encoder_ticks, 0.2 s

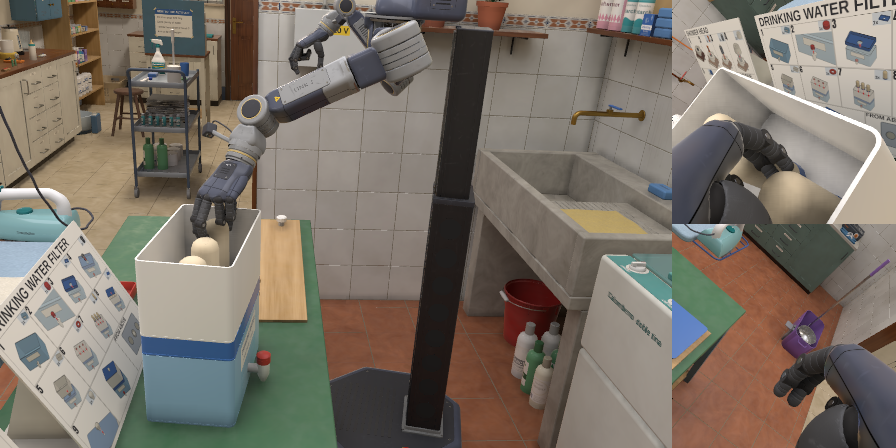R joints 82 59 -49 118 75 -101 -3, 386 -335 475, 0 0 -100, 94 33 0, 53, tips 15 13 124, 24 81 126, 7 81 125, -10 40 66, -21 39 59. L joints 95 91 -118 88 49 -52 87, 356 623 286, 0 0 -100, -34 -94 0, 54, tips 15 -12 124, 24 -81 125, 6 -81 126, -10 -41 62, -22 -40 55. Torso joints 822. Base. Camera -23 1652 740, 13 -92 -37, -98 -16 6
2986,2717,1495,3388,2906,902,2017,53,15,13,124,24,81,126,7,81,125,-10,40,66,-21,39,59,3127,3079,706,3050,2604,1459,3042,54,15,-12,124,24,-81,125,6,-81,126,-10,-41,62,-22,-40,55,822,0,0,2048

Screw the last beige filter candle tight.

2985,2720,1496,3387,2907,901,2019,53,15,13,124,25,81,126,7,81,125,-10,40,66,-21,40,59,3041,3046,748,2993,2630,1239,3256,55,15,-12,124,24,-81,125,6,-81,126,-10,-41,63,-21,-38,58,821,0,0,2048
